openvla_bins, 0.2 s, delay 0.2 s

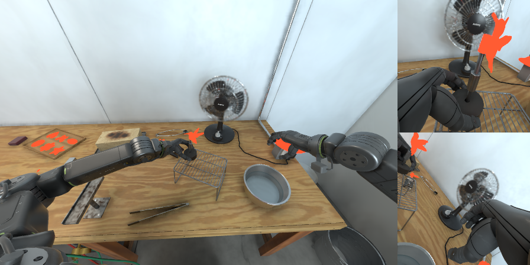R 279 61 479, -16 53 83, -43 -80 43, 46, tips 13 10 105, 18 68 105, 3 69 105, -11 69 102, -23 71 92. L -37 88 565, 74 57 36, -10 63 -77, 49, tips 13 -8 104, 19 -69 105, 5 -70 105, -8 -35 47, -18 -35 43. Base. Head 13 39. Camera 1372, 0 -77 -63

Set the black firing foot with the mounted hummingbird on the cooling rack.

128 128 128 128 128 128 146 128 128 128 128 128 128 128 128 128 128 128 128 128 128 128 129 129 128 128 128 128 108 128 128 128 128 128 128 128 128 128 128 128 128 128 128 128 128 128 128 128 128
